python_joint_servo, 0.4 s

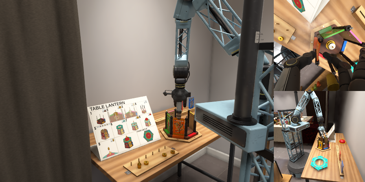R joints -51 32 -36 136 46 20 6, 497 135 968, 8 -4 -100, 86 -51 9, 21, tips 0 -23 176, 30 124 157, 0 21 178, -30 124 157. Torso joints 602. Base. Camera -551 699 1377, 94 -26 -21, -27 -96 -2
arm.servo_j([-0.894, 0.551, -0.632, 2.374, 0.809, 0.351, 0.108])
arm.gripper.move(0.021)
arm.move_thumb(0.000, -0.023, 0.176)
arm.move_index(0.030, 0.124, 0.157)
arm.move_middle(0.000, 0.021, 0.178)
arm.move_ring(-0.030, 0.124, 0.157)
torso.move(0.602)
base.move(0.000, 0.000, 0.000)

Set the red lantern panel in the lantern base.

arm.servo_j([-0.830, 0.524, -0.682, 2.280, 0.673, 0.461, -0.031])
arm.gripper.move(0.020)
arm.move_middle(0.000, 0.021, 0.179)
